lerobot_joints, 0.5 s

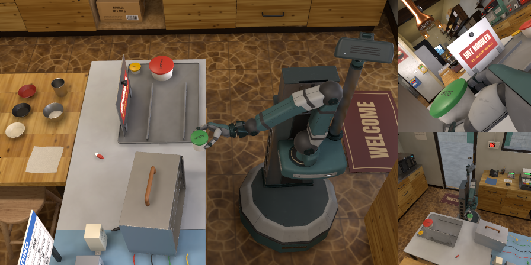R joints 87 -14 141 -30 85, 120 -491 136, 64 -75 -16, -76 -64 -1, 60, tips 14 8 124, 20 83 125, 4 83 125. Torso joints 339. Base. Camera 1300 -484 1775, -60 0 -80, 4 100 -3
{"j1.pos": 87.2, "j2.pos": -13.9, "j3.pos": 141.1, "j4.pos": -29.7, "j5.pos": 84.8, "grip.pos": 62, "thumb_x.pos": 14.4, "thumb_y.pos": 7.9, "thumb_z.pos": 124.3, "index_x.pos": 20.4, "index_y.pos": 82.8, "index_z.pos": 125.3, "middle_x.pos": 3.5, "middle_y.pos": 82.6, "middle_z.pos": 125.0, "t1.pos": 338.9, "forward.pos": 0.0, "left.pos": 0.0, "turn_left.pos": 0.0}

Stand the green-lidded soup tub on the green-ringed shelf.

{"j1.pos": 87.4, "j2.pos": -14.1, "j3.pos": 141.1, "j4.pos": -29.6, "j5.pos": 84.8, "grip.pos": 47, "thumb_x.pos": 16.4, "thumb_y.pos": 29.9, "thumb_z.pos": 122.3, "index_x.pos": 21.1, "index_y.pos": 68.8, "index_z.pos": 123.5, "middle_x.pos": 4.0, "middle_y.pos": 75.6, "middle_z.pos": 123.5, "t1.pos": 338.9, "forward.pos": 136.5, "left.pos": 4.1, "turn_left.pos": 3.7}
